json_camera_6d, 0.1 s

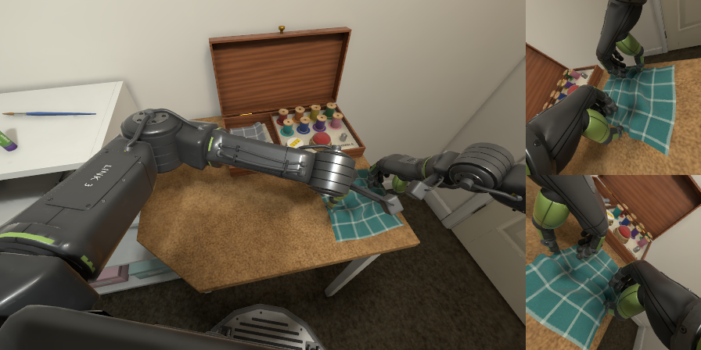R 297 38 582, 0 61 79, -43 -71 55, 28, tips 15 25 125, 21 68 125, 4 68 125, -12 69 122, -27 70 110. L 179 57 562, 0 62 79, -57 65 -51, 30, tips 15 -24 125, 21 -69 126, 4 -69 126, -13 -70 122, -27 -71 110. Base. Head 9 52. Camera 513, 0 -62 -79
{"right": {"position": [0.297, 0.038, 0.582], "rotation": [-0.904, 0.340, -0.259, -0.427, -0.714, 0.555], "gripper": 0.028, "thumb": [0.015, 0.025, 0.125], "index": [0.021, 0.068, 0.125], "middle": [0.004, 0.068, 0.125], "ring": [-0.012, 0.069, 0.122], "little": [-0.027, 0.070, 0.110]}, "left": {"position": [0.179, 0.057, 0.562], "rotation": [0.824, 0.443, -0.353, -0.567, 0.649, -0.508], "gripper": 0.030, "thumb": [0.015, -0.024, 0.125], "index": [0.021, -0.069, 0.126], "middle": [0.004, -0.069, 0.126], "ring": [-0.013, -0.070, 0.122], "little": [-0.027, -0.071, 0.110]}, "base": [0.000, 0.000, 0.000], "head": [0.151, 0.901]}

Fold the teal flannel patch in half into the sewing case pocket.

{"right": {"position": [0.297, 0.039, 0.583], "rotation": [-0.902, 0.343, -0.262, -0.431, -0.712, 0.553], "gripper": 0.027, "thumb": [0.015, 0.026, 0.125], "index": [0.021, 0.068, 0.125], "middle": [0.004, 0.068, 0.125], "ring": [-0.012, 0.068, 0.122], "little": [-0.027, 0.071, 0.110]}, "left": {"position": [0.179, 0.057, 0.562], "rotation": [0.824, 0.444, -0.353, -0.567, 0.649, -0.507], "gripper": 0.030, "thumb": [0.015, -0.024, 0.125], "index": [0.021, -0.069, 0.126], "middle": [0.004, -0.070, 0.126], "ring": [-0.013, -0.070, 0.122], "little": [-0.027, -0.071, 0.110]}, "base": [0.000, 0.000, 0.000], "head": [0.151, 0.901]}
